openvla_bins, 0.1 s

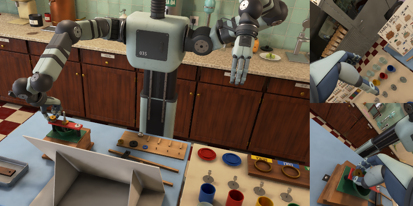R -408 56 1075, -6 85 52, 53 -42 74, 17, tips 13 25 104, 20 54 105, 5 55 106, -9 36 47. L 243 -88 832, -6 86 51, 25 -48 84, 81, tips 13 10 103, 18 -89 104, 3 -89 105, -11 -90 102. Base. Camera 776, 6 -86 -51

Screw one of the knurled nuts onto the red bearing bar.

128 129 128 127 126 127 7 127 122 130 128 131 130 128 132 130 128 128 128 128 128 128 128 128 128 255 128 128 128 128 128 128 128 128 128 128 128 128 128 128 128
